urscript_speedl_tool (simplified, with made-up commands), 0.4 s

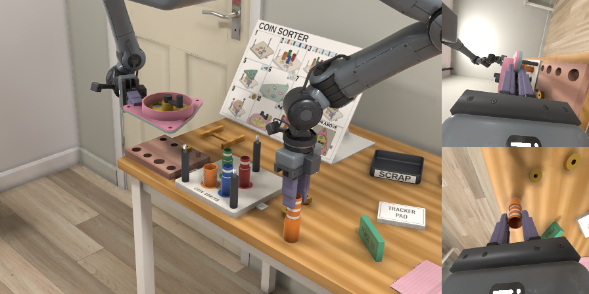R 169 680 1135, 0 100 0, 71 0 70, 28. L -212 643 1542, 37 2 -93, -1 100 1, 9. Base. Camera 770, 1 44 90, 100 -2 0

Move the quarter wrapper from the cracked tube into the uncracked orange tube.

right: speedl(in_tool([-0.002, -0.002, 0.053, 0.00, 0.00, 0.00]), a=5)
right: rq_move(180)
left: speedl(in_tool([0.000, 0.000, 0.000, 0.00, 0.00, 0.00]), a=5)
left: rq_move(255)
set_base([0.000, 0.000, 0.000])
